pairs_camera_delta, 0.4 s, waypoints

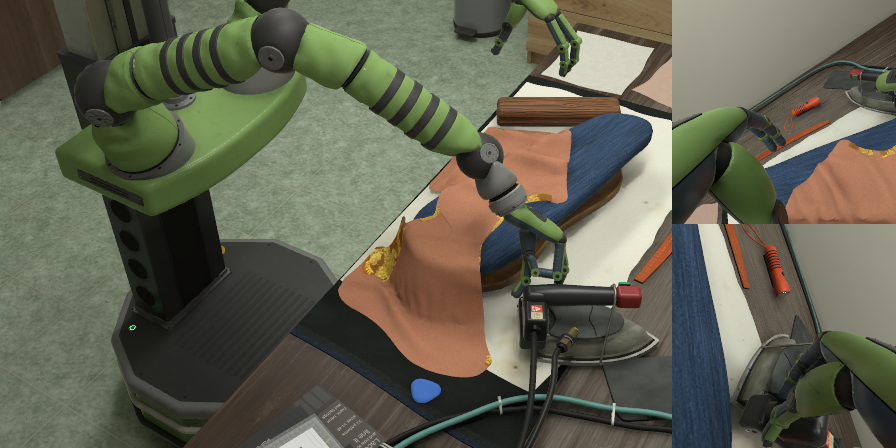R 335 113 1531, -5 97 23, 99 8 -14, 19, tips 16 16 147, 15 66 144, 6 33 80. L 357 -305 1654, 7 75 66, -82 -33 46, 118, tips 15 27 141, 23 -110 144, 6 -110 144. Camera 1199, -7 -75 -66

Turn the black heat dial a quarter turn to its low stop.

R: position x=+2 y=+1 z=-1 rotation rx=+0.7 ry=+11.5 rz=+10.3 grip=-18 thumb thumb_x=-1 thumb_y=+13 thumb_z=-1 index index_x=+1 index_y=-9 index_z=-1 middle middle_x=+0 middle_y=+0 middle_z=+0 | L: position x=+0 y=+0 z=+0 rotation rx=+0.0 ry=+0.1 rz=+0.0
